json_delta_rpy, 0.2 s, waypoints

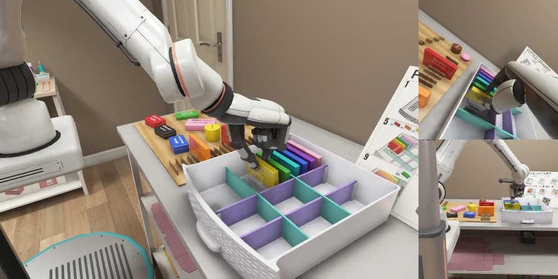R 546 -420 87, 19 -1 -98, 98 -2 19, 0, tips 22 52 176, 23 82 178, 9 64 89, -14 61 79, -31 59 72. Base. Camera 214 -832 406, 40 80 -45, 88 -47 -5

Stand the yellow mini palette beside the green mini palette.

{"arm": {"position": {"x": 2.9, "y": -1.4, "z": -3.8}, "rotation": {"roll": 0.1, "pitch": 0.1, "yaw": -0.1}, "thumb": {"thumb_x": 2.2, "thumb_y": 12.1, "thumb_z": -3.9}, "index": {"index_x": 1.8, "index_y": -10.6, "index_z": -3.3}, "middle": {"middle_x": -0.1, "middle_y": 0.0, "middle_z": -0.2}, "ring": {"ring_x": -0.4, "ring_y": 0.1, "ring_z": -0.3}, "little": {"little_x": 1.0, "little_y": -0.9, "little_z": 1.6}}, "base": {"forward": -0.1, "left": -0.3, "turn_left": 0.0}}
